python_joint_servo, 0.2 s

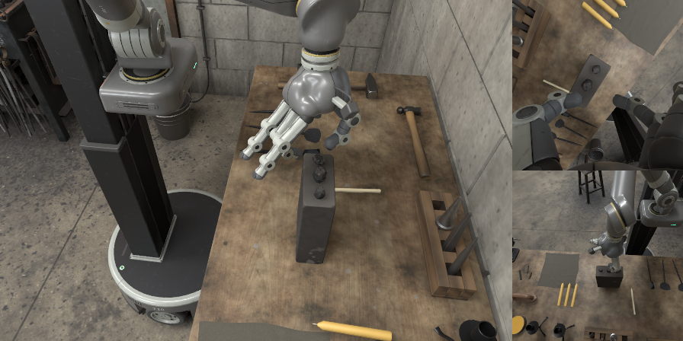R joints 85 39 75 93 160 -89 -7, 520 -339 323, 5 -13 -99, -87 -50 2, 49, tips 0 -37 159, 30 124 157, 0 35 161, -30 125 157. Torso joints 849. Camera 487 -876 846, -10 67 -74, 99 13 -1
arm.servo_j([1.488, 0.687, 1.315, 1.630, 2.798, -1.559, -0.115])
arm.gripper.move(0.049)
arm.move_thumb(0.000, -0.037, 0.159)
arm.move_index(0.030, 0.124, 0.157)
arm.move_middle(0.000, 0.035, 0.161)
arm.move_ring(-0.030, 0.125, 0.157)
torso.move(0.849)

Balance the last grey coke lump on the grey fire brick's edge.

arm.servo_j([1.533, 0.677, 1.394, 1.654, 2.824, -1.613, -0.070])
arm.gripper.move(0.050)
arm.move_thumb(0.000, -0.038, 0.160)
arm.move_ring(-0.030, 0.124, 0.157)
